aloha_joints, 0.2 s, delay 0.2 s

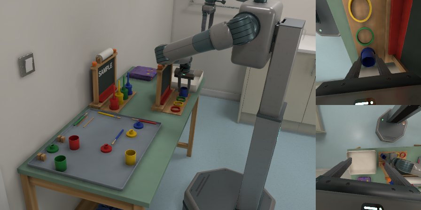R joints 105 75 -91 131 -79 97 -123, 423 -385 1190, 1 0 -100, 0 100 0, 128. L joints 64 -3 -107 83 60 -59 17, 471 -205 807, 5 -25 -97, 98 19 0, 49. Torso joints 849. Base. Camera -208 1606 1671, 38 -80 -46, -89 -46 6
[1.114, -0.061, -1.864, 1.447, 1.048, -1.029, 0.292, 0.39, 1.835, 1.303, -1.596, 2.290, -1.375, 1.696, -2.143, 1.00, 0.849, 0.000, 0.000, 0.000]

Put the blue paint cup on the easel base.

[1.124, -0.065, -1.878, 1.445, 1.059, -1.018, 0.297, 0.52, 1.835, 1.303, -1.596, 2.290, -1.375, 1.696, -2.143, 1.00, 0.849, 0.000, 0.000, 0.000]
